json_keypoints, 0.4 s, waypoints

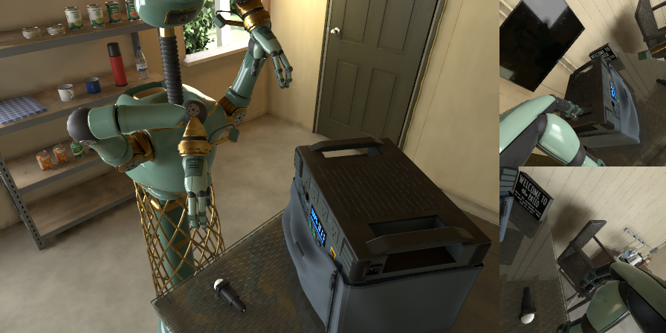R 416 -185 220, 9 3 -100, 67 -74 4, 58, tips 13 4 105, 18 74 106, 3 74 105. L 311 104 398, 0 0 -100, -100 0 0, 81, tips 13 10 103, 18 -89 104, 3 -89 105. Camera 865 -484 699, -60 57 -57, 69 72 0
{"right": {"points": [405.2, -188.4, 339.3, 389.6, -156.4, 218.3, 441.5, -214.0, 221.3], "thumb": [12.6, 4.2, 104.8], "index": [17.7, 74.3, 105.5], "middle": [3.5, 74.4, 105.3]}, "left": {"points": [311.2, 103.5, 518.2, 260.9, 103.6, 398.2, 361.5, 103.7, 398.2], "thumb": [12.7, 10.3, 103.3], "index": [17.8, -89.0, 104.3], "middle": [3.5, -89.5, 105.3]}}

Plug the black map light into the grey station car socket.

{"right": {"points": [417.0, -186.0, 236.4, 423.9, -146.6, 116.7, 443.3, -222.1, 118.4], "thumb": [12.7, 3.5, 104.7], "index": [17.7, 74.6, 105.5], "middle": [3.5, 74.6, 105.3]}, "left": {"points": [311.3, 103.9, 518.1, 261.0, 104.0, 398.1, 361.6, 104.0, 398.2]}}
